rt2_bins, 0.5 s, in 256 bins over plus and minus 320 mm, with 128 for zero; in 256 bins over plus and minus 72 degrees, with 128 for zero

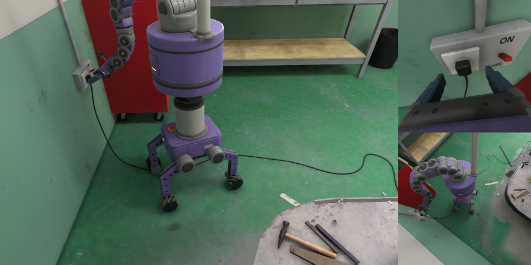R 448 -455 187, 79 -33 -51, -38 -92 1, 94. Base. Camera 387 1138 906, -28 -73 -62, -93 37 -2

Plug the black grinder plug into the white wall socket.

0 98 140 138 128 128 128 1 128 128 128
